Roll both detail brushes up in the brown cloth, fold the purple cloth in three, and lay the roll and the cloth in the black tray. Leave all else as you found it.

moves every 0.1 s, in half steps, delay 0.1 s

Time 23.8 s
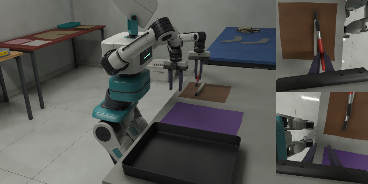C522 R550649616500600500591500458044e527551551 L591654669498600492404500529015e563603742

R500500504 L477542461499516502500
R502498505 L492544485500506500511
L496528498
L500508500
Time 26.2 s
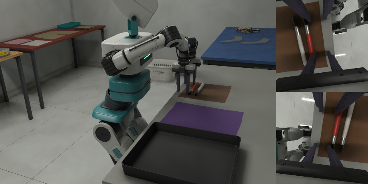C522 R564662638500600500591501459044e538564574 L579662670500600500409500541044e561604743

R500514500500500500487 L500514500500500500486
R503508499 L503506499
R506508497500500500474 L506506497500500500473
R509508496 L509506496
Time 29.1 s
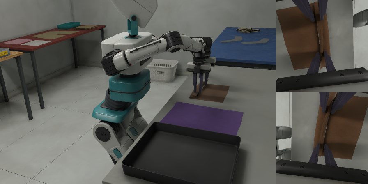C522 R584659628500600500591500459020e540570572 L599659661500600500409500541020e572606729

R535516484502500501506 L535514484500500500506
R535508484 L535508484
R522498489500500500526 L523500490500500500525
R499476502 L499482502
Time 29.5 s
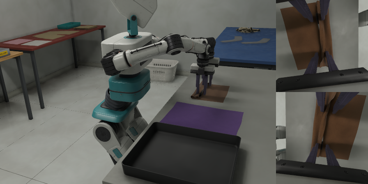C522 R590661626499600500591501459030e541573572 L605660658500600500409500541031e574607725

R476460512 L473466513
R451470522 L452470523e481482537
R439490527 L441490528
R459500519 L459500519
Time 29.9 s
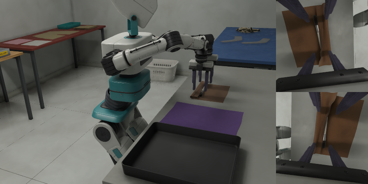C522 R585655628500600500591500459056e540568571 L600655661500600500409500541056e573604729

hold
hold
hold
R511506497500500500516 L505508498
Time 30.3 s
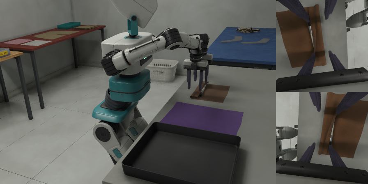C522 R580655630500600500591500458056e539566571 L595655663500600500409500541056e571604732

R520514492 L513514496
R521520490 L514520494
R515522492 L510524494
R509528496 L504528497499500497500
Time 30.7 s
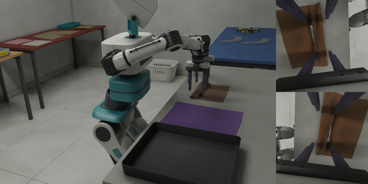C522 R583657629500600500591500458072e540569571 L597657662500600500409500541056e571605731

R502534501498500499484 L500530500497500496495
R495522504497500494500 L499520502495500493500
R488506505497500489468 L499506502495500488484
R487496504494500486500 L497498501494500486500
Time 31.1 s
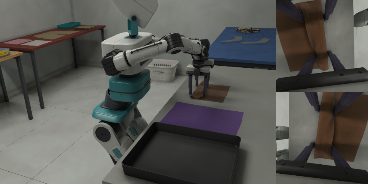C522 R584663629502600499591498459072e541571572 L598663662503600498409503541056e570607733

R495496502492500485460 L498496499493500487472
R502500501 L504498497
R508502497501500503488 L509502496501500503490
R513502493504500509500 L512504495504500509490
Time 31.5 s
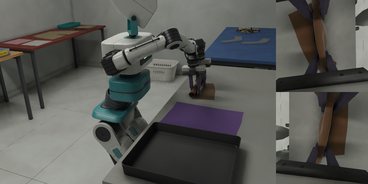C522 R582663629511599495590488459028e539567574 L597663662511599494409512541028e567607736

R509504496505500512490 L512504495505500512490
R506504497505500512500 L508504497507500513500
R501502498507500513500 L504504500507500513500
R495500502509500518500 L496502503508500515500
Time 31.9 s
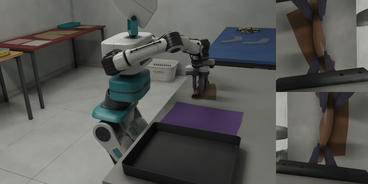C522 R584663628503600498591496458019e541571572 L599663661503600498409503541019e571607731

R486498506509500522500 L487500507510498521500
R475496510511498526500 L477498513511498526500
R468494515514498530500 L469496516514500530500e516486477
R463494515514500530500 L466496518516500531500e516478477
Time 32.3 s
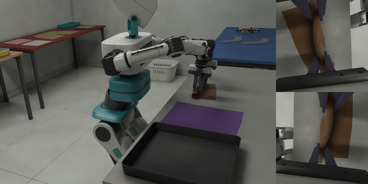C522 R582663630488599506590514459019e542577571 L596663662487599505410487541019e574608726

R463494515514500530500 L467494517516500531500e514484478
R471494512514500530500 L473492513515500528500e516480474
R480496508512500529512 L482494509514498525512e516480472
R491496504507500517500e503520515 L493494505508498515500e511484483
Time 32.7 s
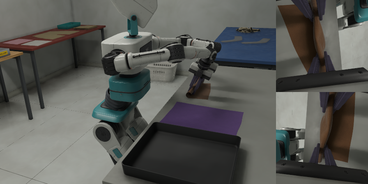C522 R574661633466593516584538461018e544585571 L589661665465592516416462539018e577603721

R497496501502500505522 L498496504502498505522e502490496
R500496500 L499496502e499490502
R503498499500500500518 L501498498500500500504e500490500
R506500497 L506498497e505486496
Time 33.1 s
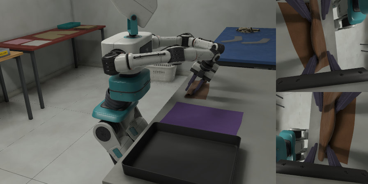C522 R573660633459589519581546463040e544587573 L588660666459589518419455537040e579601719

R509500496 L509498496e504486493
R510498494 L509496496e504488493
R511496497499500497500 L512496495499500497500e502484496
R514482494496500491500 L515480492496500491500e500474504
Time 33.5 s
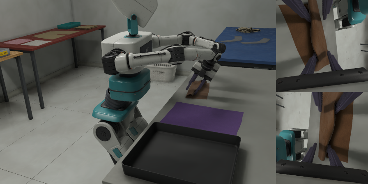C522 R575659632459589519581546463044e544587574 L590660665459589518419455537044e579597717

R526464489491500482500 L523464490493500483500e494460511
R535470480490500477500 L535470484490500477500e494468511
R544482476489500474500 L545484478489500474500e495484509
R550488472487500473500 L552488477489500474500e496492507
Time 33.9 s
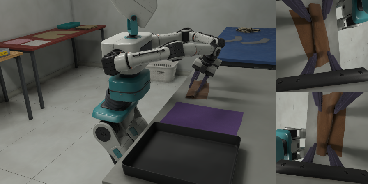C522 R580654630469594514586534461044e543581573 L595654663469594514414466539044e579591719

R550492472487500473500 L552490477487500473500e496492507
R554498469489500474500 L557496473487500473500e497496505
R559502468488500476500 L562504471489500474500e501500498
R558514471490500481500 L558516474492500480500e506506489
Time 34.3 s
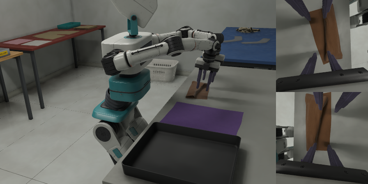C522 R591653624489599505590512459044e542575572 L607652658489599505410488541044e578590720

R549522478494500486500 L549520478493500487500e506508488
R529516488 L527514487495500493500e505506491
L509506496
R500500500
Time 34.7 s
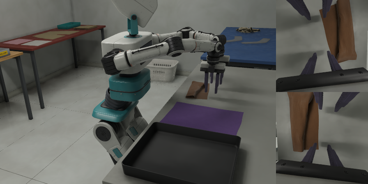C522 R602656619500600500591500458044e542576574 L617656653499600500409499541044e579591718

hold
hold
Re501514489
Re506530485
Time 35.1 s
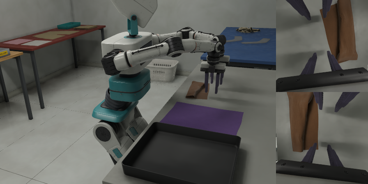C522 R602656619500600500591500458044e542576574 L617656653500600499409500541044e579591718

Re506534485
Re505534487
Re504536488
Re504536493
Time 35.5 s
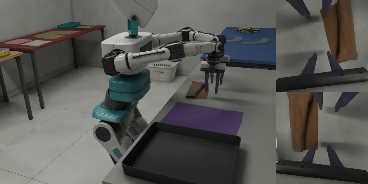C522 R602656619500600500591500458044e544583571 L617656653500600499409500541044e579591718

R494500503498500499517e502532492 L493500505500500500522
R470496523499500497500e501520485 L467496521499500497500
R447492542499500497500 L440492539
R433490551498500495500 L424490546498500495500
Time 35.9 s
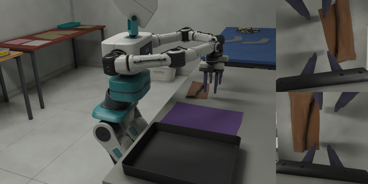C522 R599656621500600500591500458044e544590569 L614656655501600499409501541050e578591721

R430492549497500494500 L422494547498500495500
R429500542497500494500 L423500541497500494500
R435508534497500494500 L428508535497500494500
R455522522496500491500 L450524524497500494500
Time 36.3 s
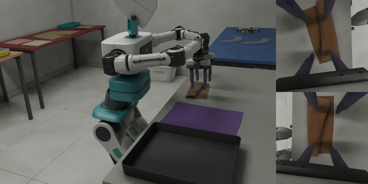C522 R584654631506600498591494459061e544587567 L598654664506600497409507541066e567592737

R475534514497500492500e502520501 L471536512497500494500
R490534506498500495500 L488534505498500495500
R497526501497500496490 L497526501497500496486
R501516498 L505514498
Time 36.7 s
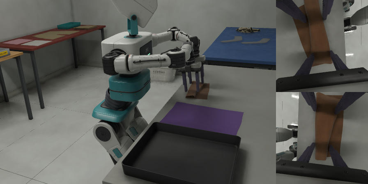C522 R577660634512599495590487459061e544590567 L590660668512599495410513541066e561594744

R503506499500500500478 L511506497500500500490
R506502497 L513502493500500500490
R506502497502500501490 L510502494502500501490
R509502496502500505490 L512502495503500504490
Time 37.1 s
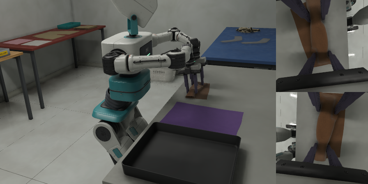C522 R577662634513599494590486459040e544591567 L592662667513599494410514541056e562595743

R509504496503500508486 L512502495503500508490
R508504497504500509500e500506500 L512504495503500511464e519492481
R509504496505500512491 L511504497505500512490
R506504497507500513500 L508502497505500512490
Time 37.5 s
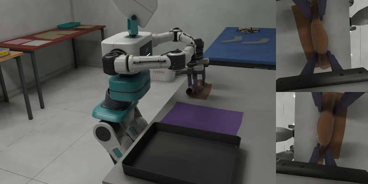C522 R579663633508600496591491459018e544592567 L594663666507600496409508541046e565594740

R504504497507500513500 L503502499507500513490
R500502500506500514500 L498498499508500515490
R497500501507500517500 L497496501509500518490
R492498503509500522500 L495496504510500521490
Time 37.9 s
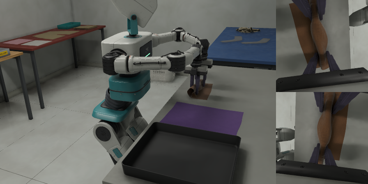C522 R580663633497600502591503458018e544594567 L595663666497600501409497541036e569594735

R489496503511500526500 L491494504510500523500
R491496504511500526500 L489496503511500526490
R491494504511500526500 L489496503513500527490
R492494503512500524500 L491496504512500524490
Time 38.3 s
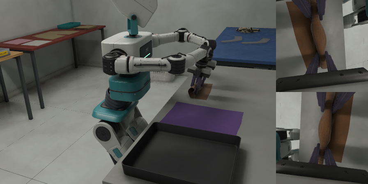C522 R578662634479597510588523459018e544598569 L593662666479597509411477540026e574594728

R495496502511500522512 L495496502510500521505
R496496503 L499498502507500513500
R499496502501500503521 L501498503503500504521
L500496500
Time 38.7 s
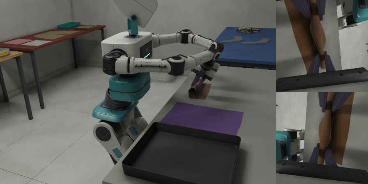C522 R577661634464592517584539462030e544600574 L592661667464592516416461538019e578595721

R504500497500500500505 L503496499498500499523
R506498497 L506498497
R509498496 L509498496
R509498496 L509498496
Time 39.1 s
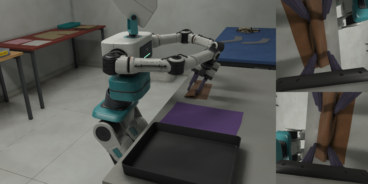C522 R577660634464592517584539462044e544600574 L593661667464592515416461538043e578594721

R512494495499500497500 L512494495499500497500
R518476491494500490500e500496500 L517476493497500489500e499480502
R521464490492500485500e502472492 L521462490495500484500
R512474495495500488500 L512474495495500488500
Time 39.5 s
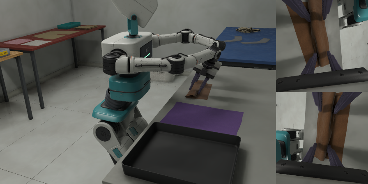C522 R580658633467593515585536461044e544599575 L596658666467593514415464539044e578593720

L503492499
hold
hold
R500500500 L500500500
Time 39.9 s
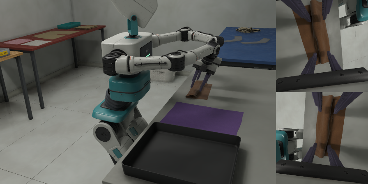C522 R582655632472595513587531460044e544595574 L597655665472595512413470539044e578591721

hold
hold
hold
hold
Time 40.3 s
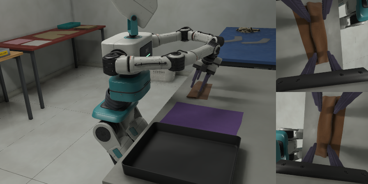C522 R582655632472595513587531460044e544595574 L597655665472595512413470539044e578591721

hold
hold
R522500480495500488500 L520500479495500488500
R544498458488500476500 L539500459488500476500
R552502452486500470500 L545502456486500470500
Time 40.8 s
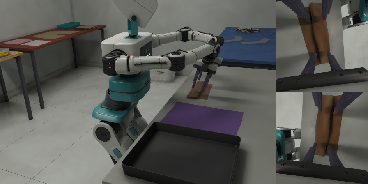C522 R585655629478597510588524460044e544594573 L600655662478597510412476540044e578591721

R547508461488500471500 L543508464488500471500
R533524474490500477500 L532522476490500477500
R521536486491500482500 L520536488491500482500
R511536497 L509538496
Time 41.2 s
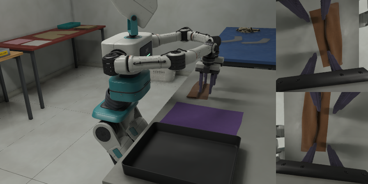C522 R594658622497600501591503459044e544592567 L608658655497600501409497541044e578591721

R502530501499500497500 L503532499497500496500
R500524500 L500522500
R500514500500500500486 L499514502500500500487
R497508501 L496506503
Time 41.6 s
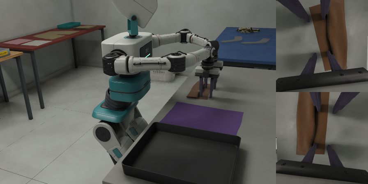C522 R595664621500600500591500459044e544594566 L609664655500600500409500541044e577594723

R494508503500500500473 L494506503500500500474
R491508504 L491506504
R489508503500500500470 L490506506500500500465
R492508503e499504493 L491506504e497494505
